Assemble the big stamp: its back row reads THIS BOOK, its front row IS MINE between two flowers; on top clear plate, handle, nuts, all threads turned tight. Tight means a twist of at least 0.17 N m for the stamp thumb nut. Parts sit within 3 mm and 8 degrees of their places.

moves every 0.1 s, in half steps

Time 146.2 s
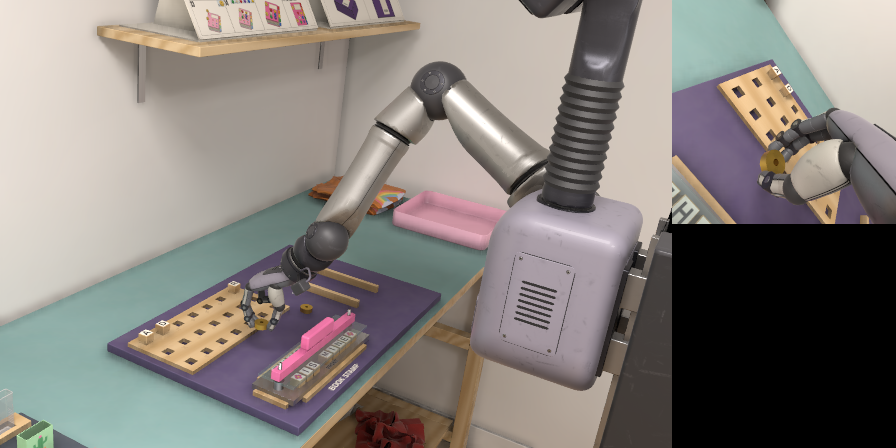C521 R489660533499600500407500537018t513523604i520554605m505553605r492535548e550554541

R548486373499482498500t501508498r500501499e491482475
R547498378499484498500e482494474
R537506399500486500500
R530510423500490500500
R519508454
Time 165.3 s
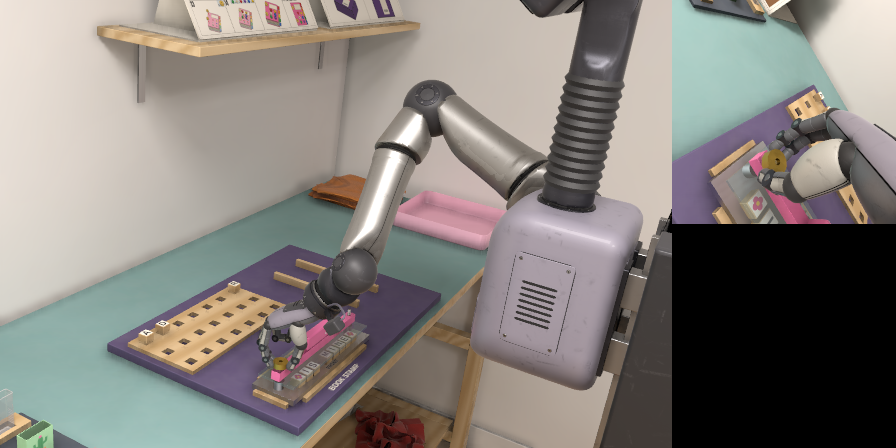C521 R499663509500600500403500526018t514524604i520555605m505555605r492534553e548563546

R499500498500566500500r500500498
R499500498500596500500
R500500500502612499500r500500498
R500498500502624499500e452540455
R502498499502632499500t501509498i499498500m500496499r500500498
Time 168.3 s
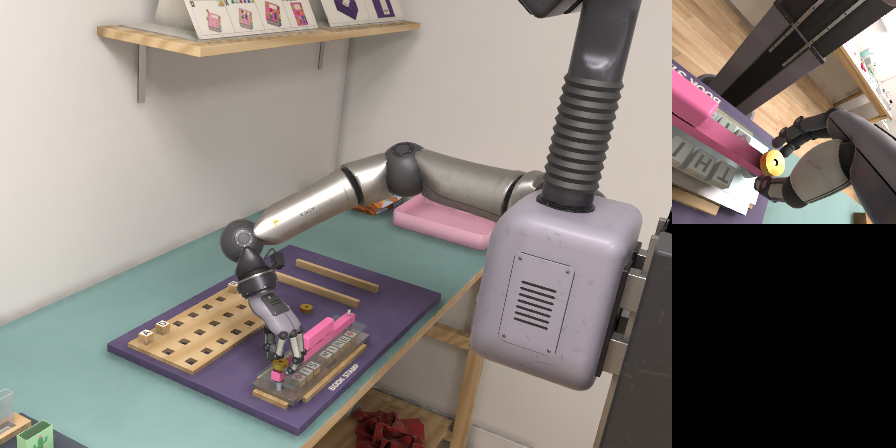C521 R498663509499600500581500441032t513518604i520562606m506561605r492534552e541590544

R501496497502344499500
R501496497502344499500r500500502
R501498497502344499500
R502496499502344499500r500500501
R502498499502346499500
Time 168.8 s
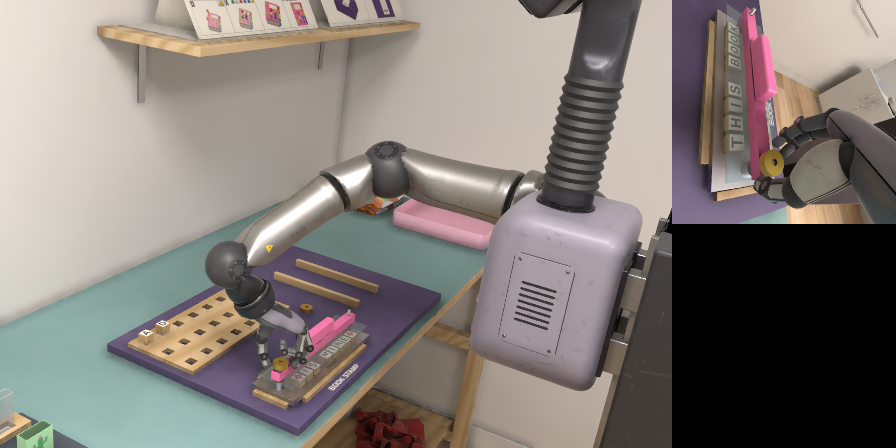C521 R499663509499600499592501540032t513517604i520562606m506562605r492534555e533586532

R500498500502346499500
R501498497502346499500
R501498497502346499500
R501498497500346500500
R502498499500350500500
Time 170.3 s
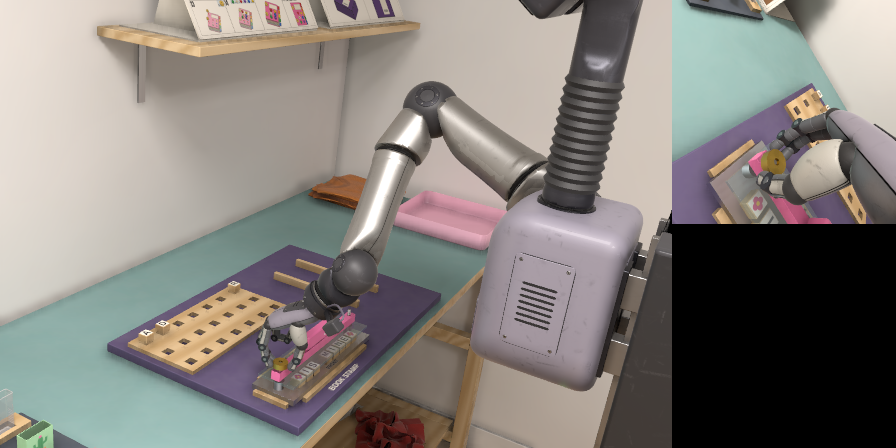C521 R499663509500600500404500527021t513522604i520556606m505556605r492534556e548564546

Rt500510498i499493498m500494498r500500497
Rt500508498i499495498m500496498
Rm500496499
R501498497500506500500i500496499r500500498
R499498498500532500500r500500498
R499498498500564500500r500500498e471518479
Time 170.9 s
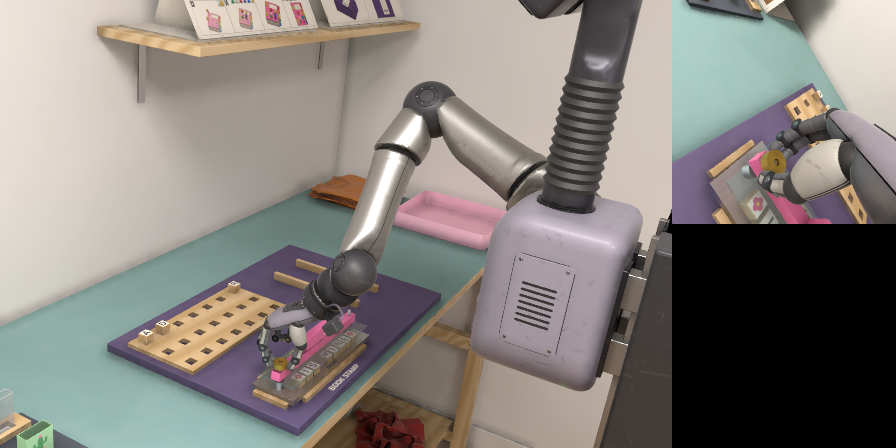C521 R499663509500600500405500530018t513523604i520554605m505554605r492534552e548564545

R499500498500594500500
R501500497500614500500t502508498r500500498
R502500499500626500500
R502498499502632499500t503510498r500500498
R502498499502640499500t503511498i499496499m500495498r500501498
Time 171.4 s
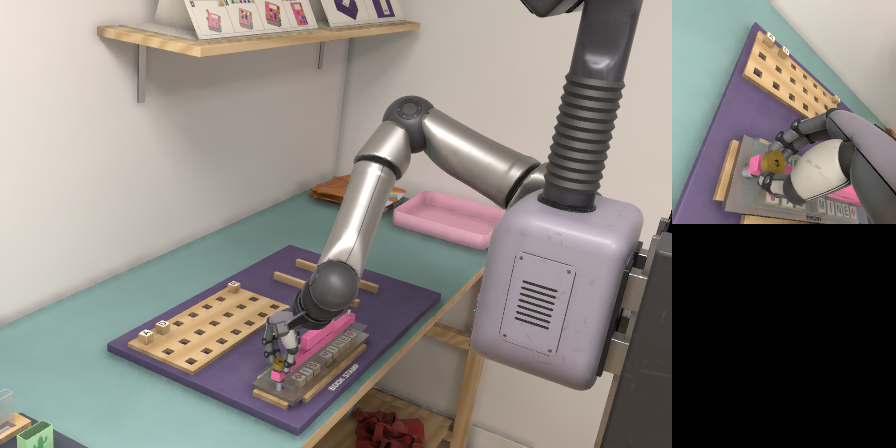C521 R498664509500600499449500586018t512522604i520553605m505554605r492534549e539570538

R501498497502646499500t502512497i499495499
R501498497500650500500
R503500496500654500500t502512497r500501499
R503498496500654500500m499494498
R503498496499656498500
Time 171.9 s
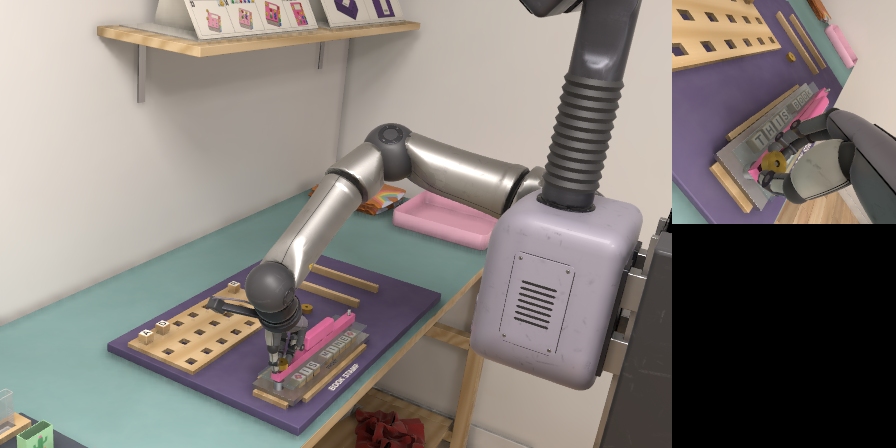C521 R498664509499600500545500589017t513524604i520552605m506554605r492535547e533580531

R503498496499654498500
R503498496499654498500
R503498496500654500500
R503498496500656500500
R503498496500656500500
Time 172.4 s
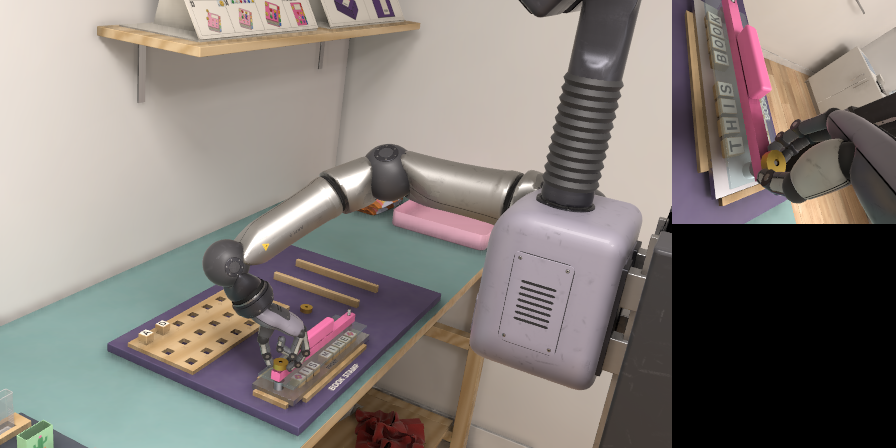C521 R499664509499600500600501506017t514524604i520553605m505554605r492536547e534588535

R501498497499656498500t500509498i499496499m500495498r500501500
R501498497499656498500t500507498i499497499m500496498e564514584
R501498497499654498500
R501498497499650498500
R501498497499640498500t500506499m500497499
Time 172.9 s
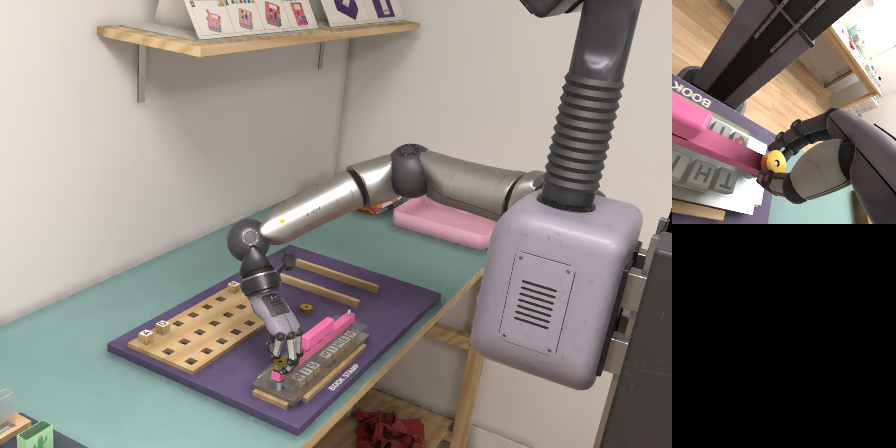C521 R499664509500600501556501417018t514523604i520553605m505554605r492536547e546590550

R499498498499608498500t500502500i500499500m500499500
R499496498498566501500t500499500i500501500m500501500
R499496498498504501500t501498500i500503500m500502500
R499496498500448500500t501497500i500504500m500503500
R498496496500398500500t501496500i500505500m500504500
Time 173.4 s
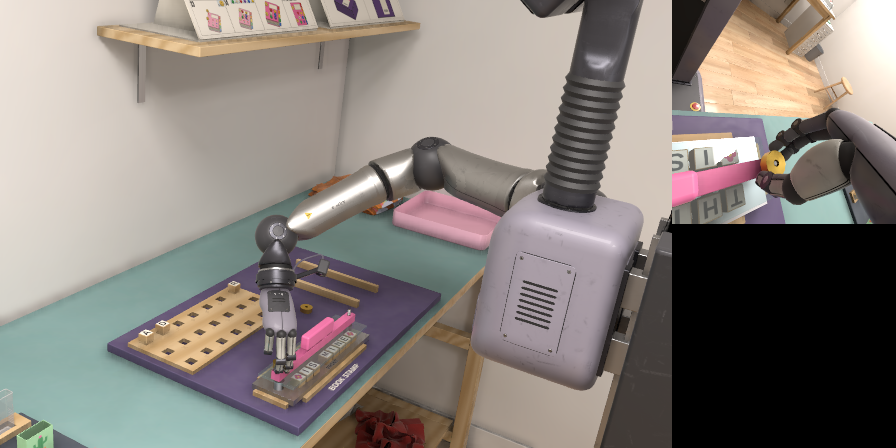C521 R499663509500600500522500402022t514521604i520556605m505556605r492536547e553589556

R500496496500370500500t499496500i500507500m500506500r500498503
R500496496500354500500r500499504
R501494497500348500500t499498500r500499504
R501494497502346499500r500499505
R501496497502344499500
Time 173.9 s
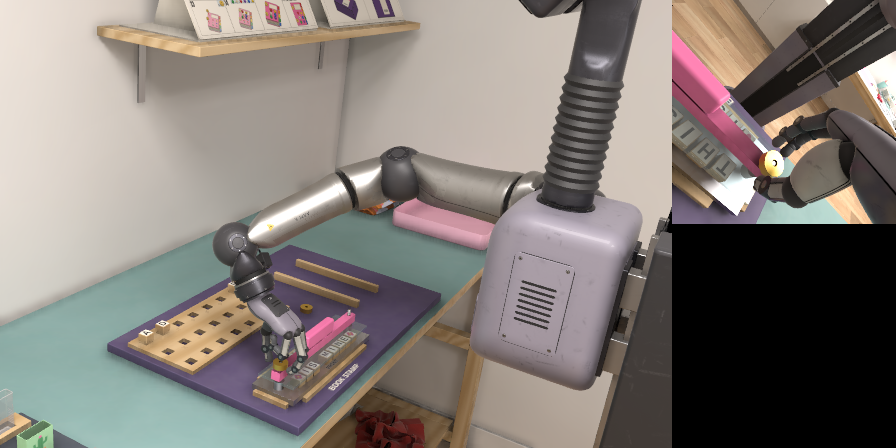C521 R499663509499600499591501459032t513517604i520562605m505562606r492535552e539591541

R501496497502344499500r500499503
R501498497502344499500
R500496500502346499500r500500501
R500498500502346499500
R502498499503346501500
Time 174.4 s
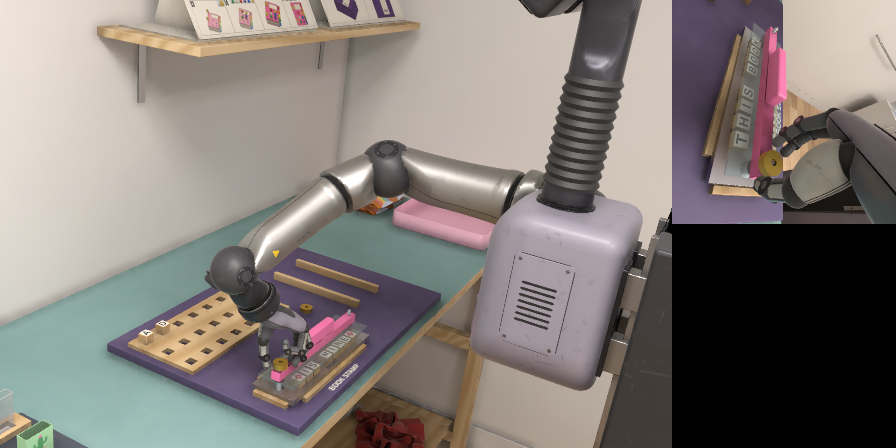C521 R499663509500600499581501558033t513517604i520562605m505562606r492534555e533585532

R501498497503346501500
R501498497502346499500
R501498497502346499500
R502498499502348499500
R504498498500352500500
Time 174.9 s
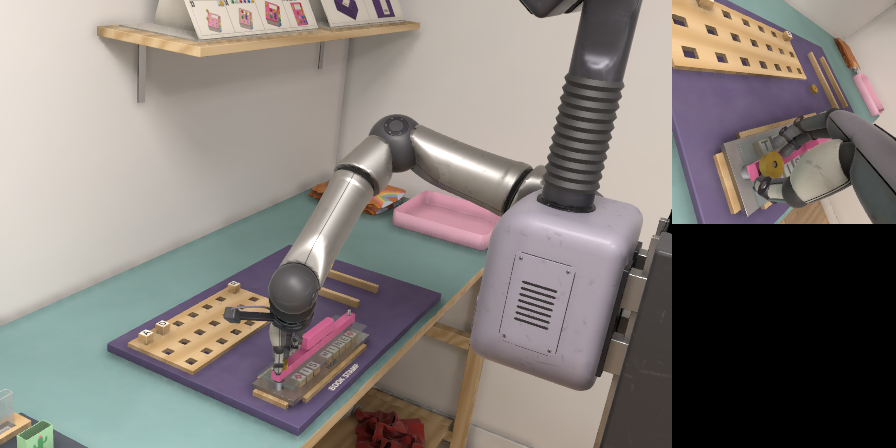C521 R498663509500600500491500600033t513517604i520562605m505562606r492534555e536575534

R504498498500360500500
R503500496500366500500m500499500e549460551
R503500496500372500500t500505499i499497499m500497499
R503502496500382500500t499503500i500496500m500496500
R503502496500404500500t499510500i500489500m500489500
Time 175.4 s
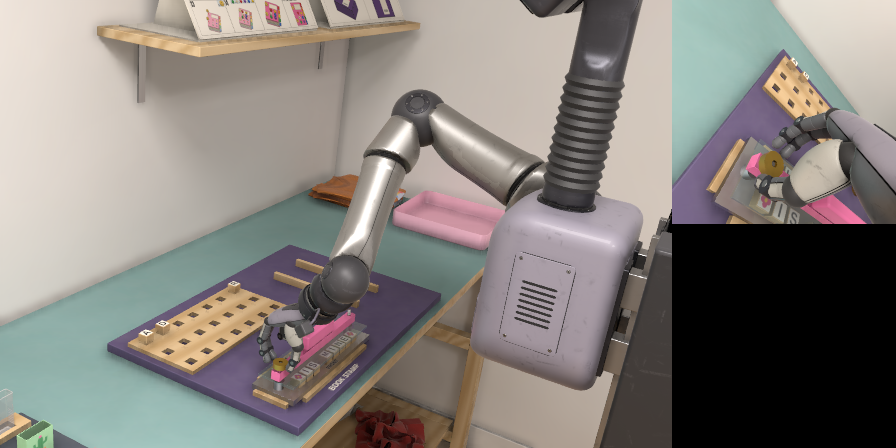C521 R498663509500600500416500555028t513520604i520560605m505560605r492534555e545566543

R503502496500430500500t500502500i500499500m500499500
R501502497500460500500t500501500i500498500m500498500
R499500498500480500500t500501500i500499500m500498500
Rt500505499i499495500m500495499r500500499
Rr500500497
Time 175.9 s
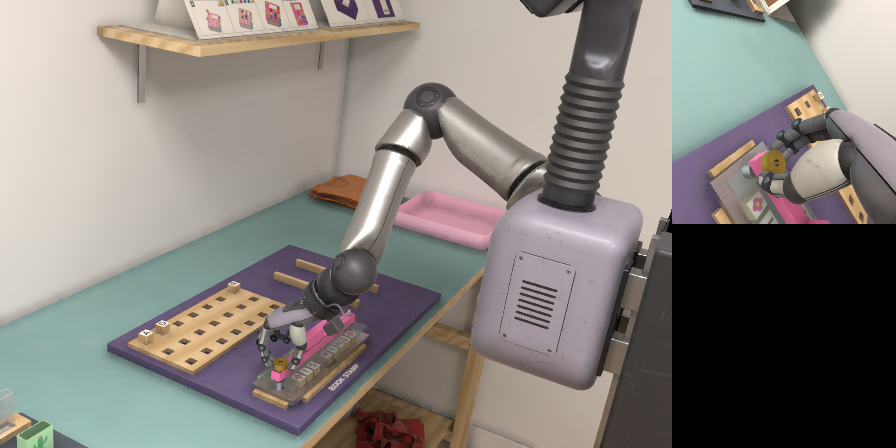C521 R499663509500600500404500526020t513522605i520555605m505555606r492534555e549564547

R502500499t500505499
Rt501506499i500497499m500496499
R502500499500506500500t501508498i500496498r500500498
R502500499500534500500i500496499r500500498e486512491
R501498497500566500500m500496498r500500498
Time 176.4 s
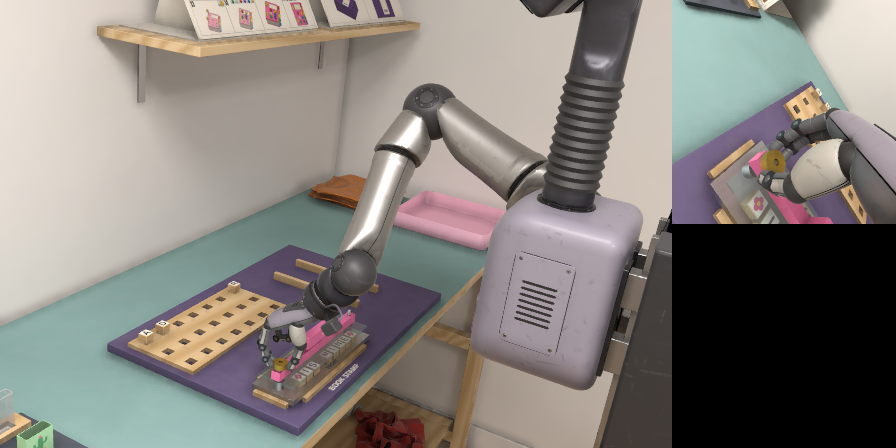C521 R499664509500600499406500534018t513524604i520555605m505554606r492534551e548565547

R501498497500596500500r500500498
R499498498502612499500
R501498497502624499500e448542453
R501498497502632499500t501508498i499496499r500501498
R501498497500640500500t501510498m500496499
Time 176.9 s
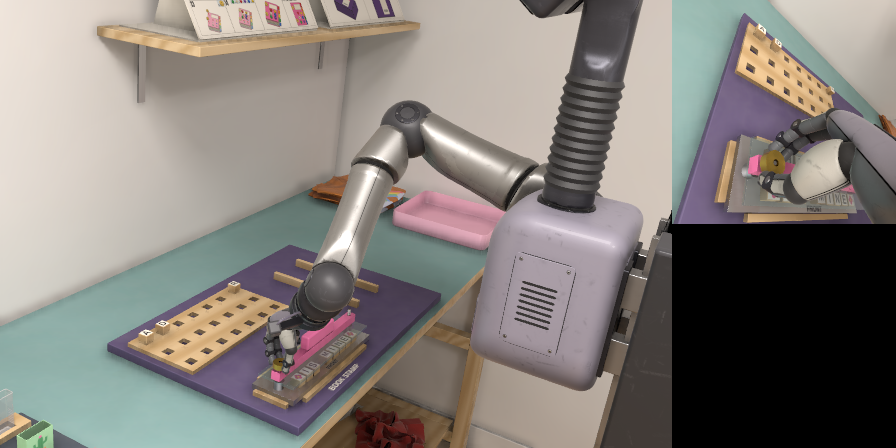C521 R499663509500600499449500586018t512523604i520554605m505554605r492534549e540571539

R501498497500646500500t502511497i499495498m500495498
R501498497502652499500t502512497r500501499
R503500496502654499500
R503498496502654499500t503511497
R501498497500654500500
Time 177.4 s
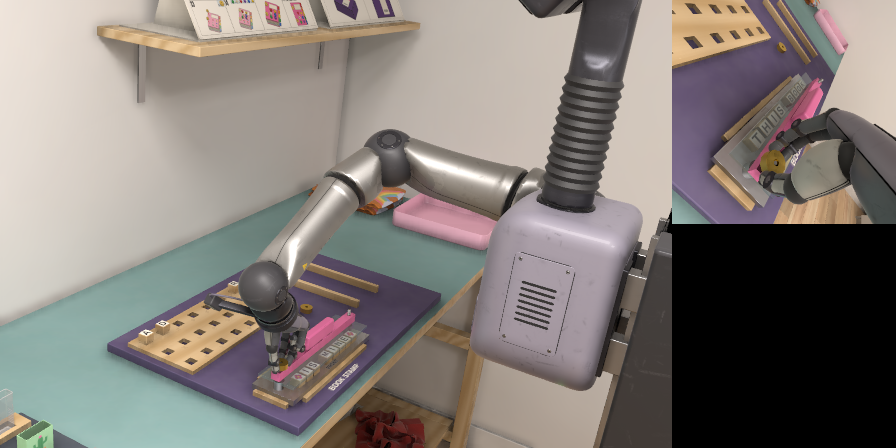C521 R499664509500600500554500584018t512524604i520554605m506554605r492536547e533582532

R502498499500654500500
R502498499500656500500
R502498499500656500500
R502498499499656498500
R502498499499654498500
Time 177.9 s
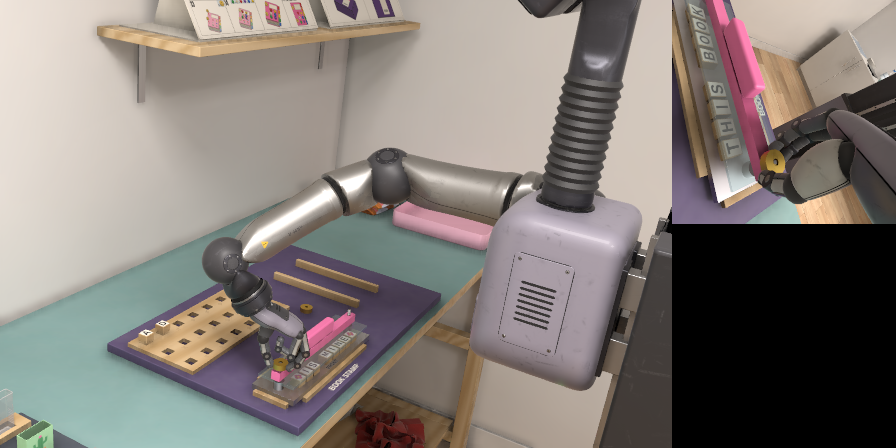C521 R499664509499600500600501495018t513524604i520554605m506554605r492536547e535590535

R502498499499654498500t502509498i499495499m499495499
R502498499500656500500t502510498
R502498499500656500500t502511497
R502498499500652500500
R501498497499640498500t501509498i499496499m500496499
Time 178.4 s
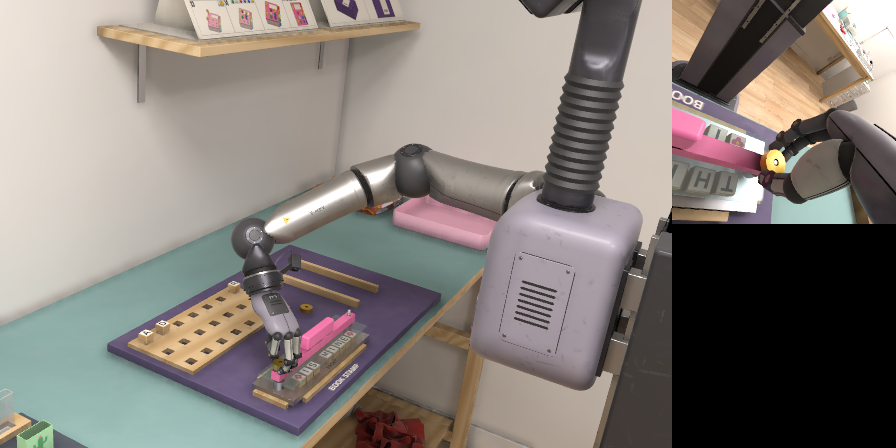C521 R499664509500600501547501412017t513524604i520554605m505553605r492536547e546591550

R501498497497608499500t501503500i500498500m500499500
Rt500499500i500501500m500501500
R501498497498500501500t500498500i500502500m500502500
R501498497501442502500t501497500i500504500m500503500
R501496497501394502500t501496500i500504500m500504500
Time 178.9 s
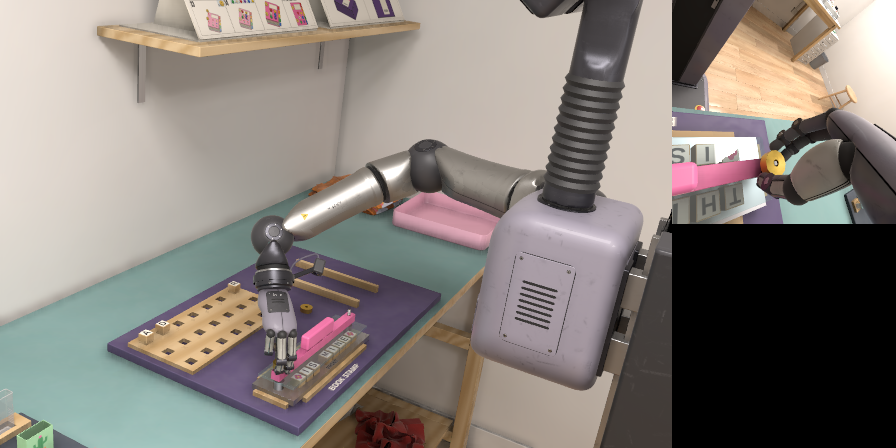C521 R499664509500600500530500404023t512521605i520557606m505556606r492536547e553590556

R501494497501364502500t501495500i500506500m500507500r500499504
R500494496500348500500
R500494496502342499500t500498500m500503499r500499505
R501494497502340499500r500499504
R501496497502340499500r500499504
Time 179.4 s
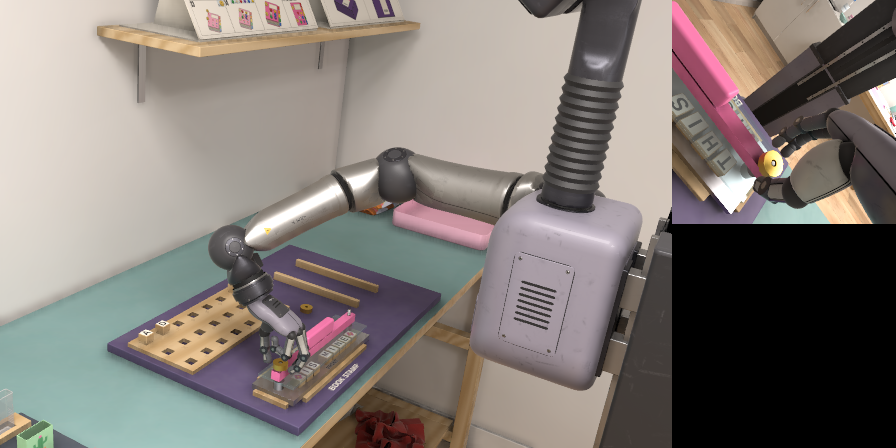C521 R499663509499600499596501474033t513517605i520562606m505562605r492534553e538591541

R501496497502338499500
R501498497504338498500
R502496499502338499500r500500501
R502498499502340499500
R502498499502340499500e505452502
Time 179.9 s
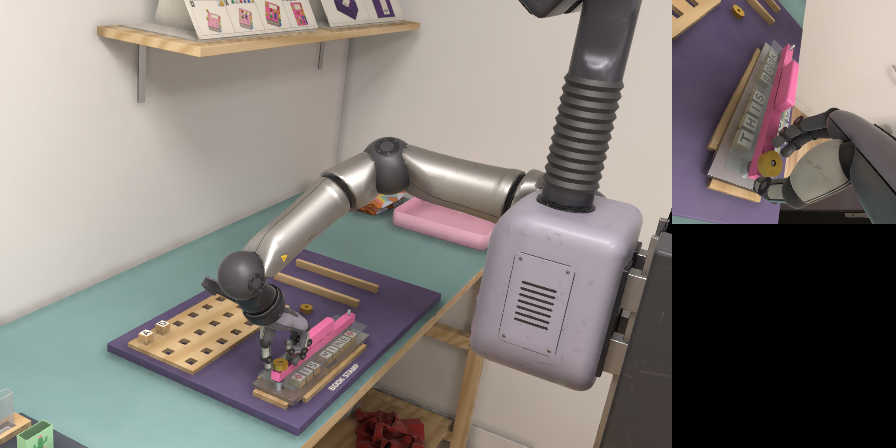C521 R499663509500600499576501565033t513516605i520562606m505562605r492534555e533585532

R501498497502340499500
R502498499502340499500
R501498497500342500500t500503500i500497500m500498500
R501500497500348500500t500505500m500499500
R503502496500358500500t500503500i500496500m500498500
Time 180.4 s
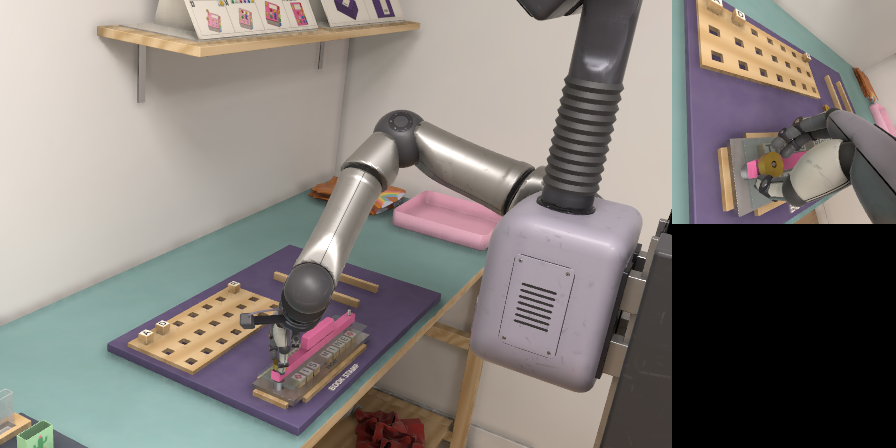C521 R498663509500600500470500595028t513520605i520560606m505561605r492534556e537574536

R503502496500388500500t500505500i500494500m501490500
R503502496500420500500t500504500i500494500
R503502496500456500500t500504500i500494500m500495500
Rt499500500i500499500
R501500497500492500500t499505499i499498499m499498499r500500499
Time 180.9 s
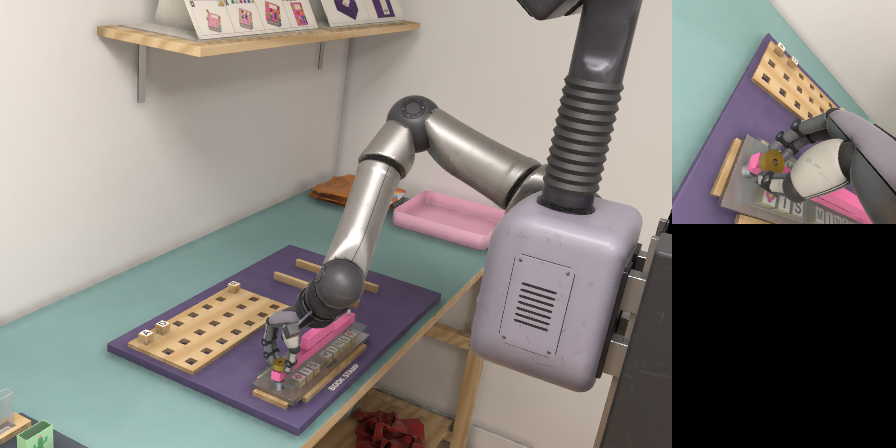C521 R499663509500600500432500573020t513522605i520555606m505555605r492534556e542569541

R501500497t500509497i499496498m500495498r500500498
Rt500511497i499494498m500494498r500500497
Rt500508498i499495499m500495498
R501498497500506500500r500500498
R502498499500534500500t500513496i499493498m500492497r500500498e487516493
R502498499500566500500t500516495i499491497r500500498
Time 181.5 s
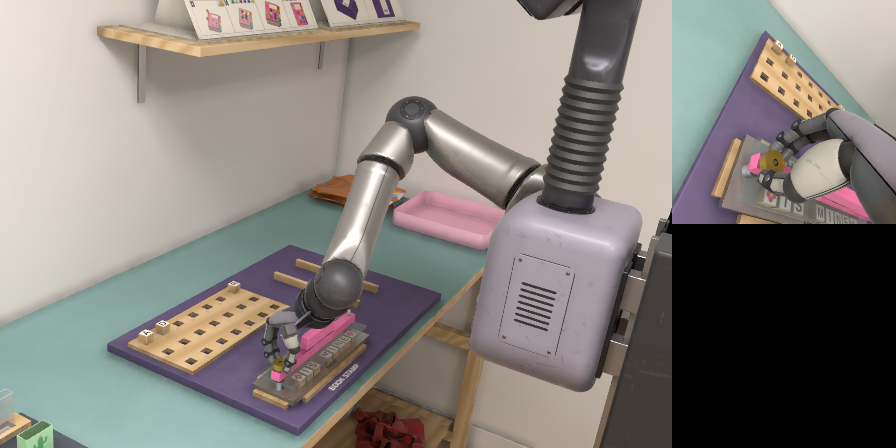C521 R499663509500600499437500578017t513524604i520554605m505554605r492534552e542570541

R502500499500592500500t501517494i499491497m500490496r500500498
R501500497500604500500t501517495r500500498
R501498497502608499500r500500498
R501498497502610499500t502519494i498491498m499489496r500501498
R503498496502610499500t503522492i498490497m499488495
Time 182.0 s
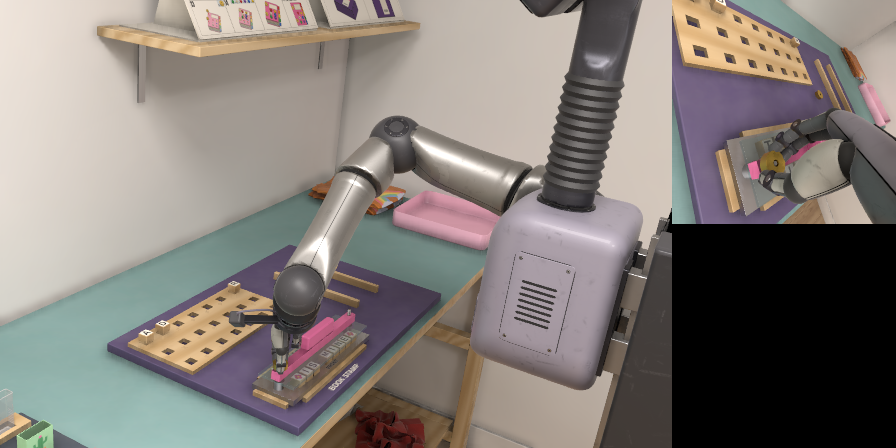C521 R498664509500600500502500600016t512524604i520553605m505554605r492534549e536577535

R503498496500610500500t503524490i498489496m499487494r500501499
R503498496500610500500t503524491r500501499
R503498496500608500500t503521493i498490497m499489496
R503498496500598500500t503518494i499492497
R503498496500586500500t503517495i499493498m500490497r500501499
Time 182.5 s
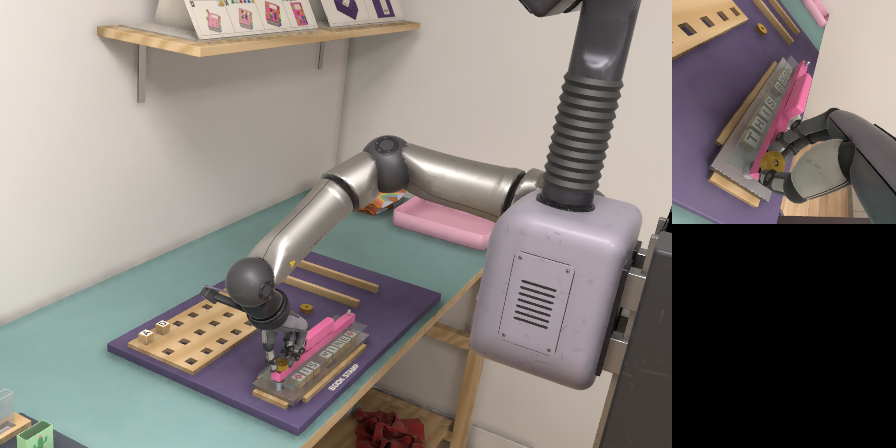C521 R498663509500600500567500574016t512524604i520553605m505554605r492536547e533584532

R503498496500578500500t503518494i499492497m500489496
R503498496500574500500t503520493i498490497m500488495
R503498496500572500500t503523491i498489496m499487494
R503500496500572500500t504524491m499486494
R503498496500572500500
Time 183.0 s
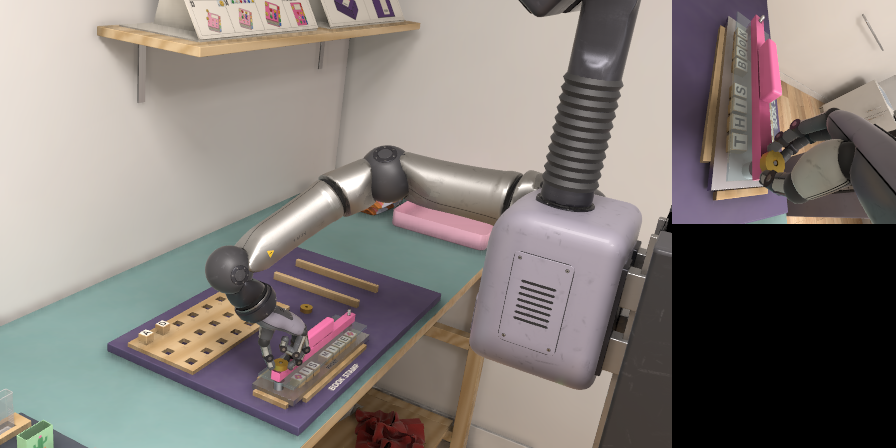C521 R499664509500600500594500533016t511524604i521552605m505554605r492536547e533588533

R501498497500572500500
R501498497500572500500
R501498497500572500500
R501498497500572500500t508523491m499487494
R500498496500572500500
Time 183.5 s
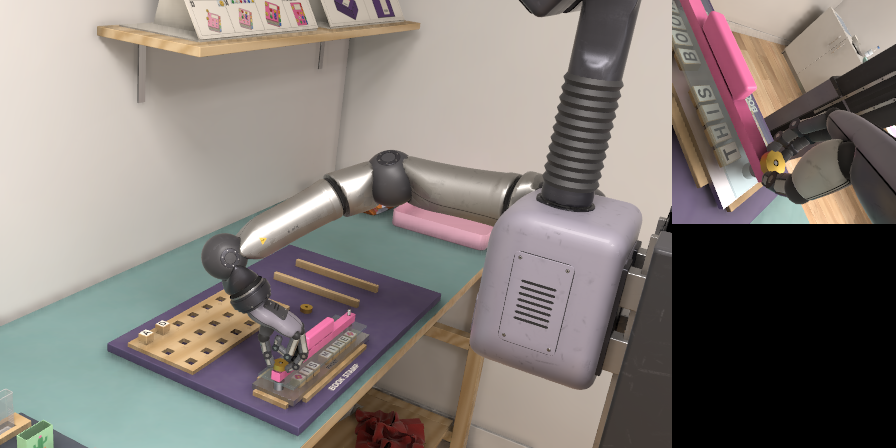C521 R499664509501600500599499485015t509525604i522552605m505553605r492536547e536591536

R500498496501572502500e526512536
R502498495501572502500t510522492m500488494
R502498495501572502500
R500498496500572500500
R500498496498574501500
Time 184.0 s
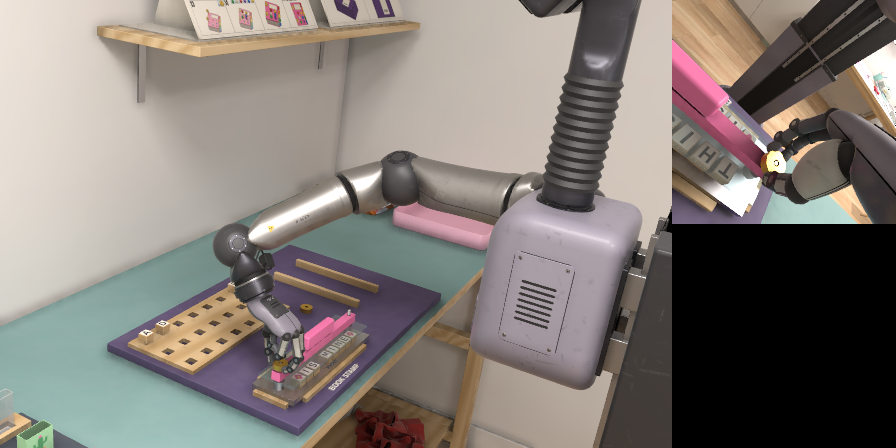C521 R499664509500600500581500442015t509525604i522552605m505553605r492536547e540593543

R500498496498570501500t509516495i497493498m500490496
R502498499500552500500t503506499i499497499m500498499
Rt500499500i501500500m500502501
Rt501498500i501501500m499503501
Rt502497500i500503500m500504501
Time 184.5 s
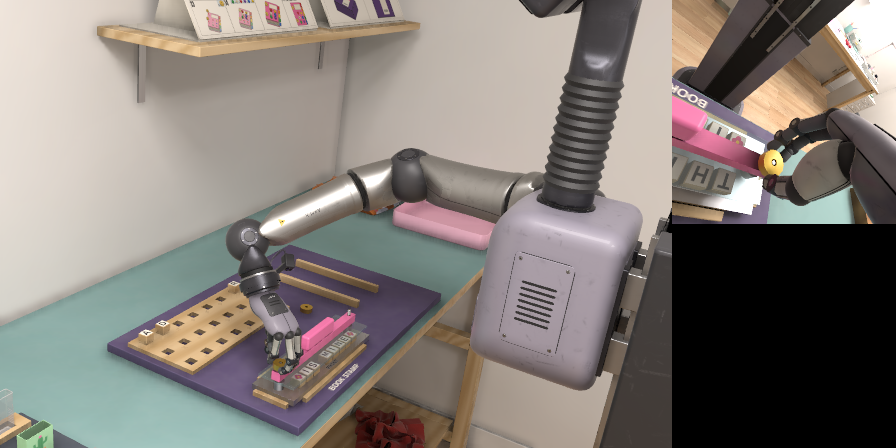C521 R499663509501600500562500422019t507523604i523554605m505555606r492536547e545593549

Rt502496500i500504500m500505500
Rt504493500i499508500m500507500r500499504
Rt504494500i499507500r500497505
Rt503497501i498505500r500498506
Rr500499505
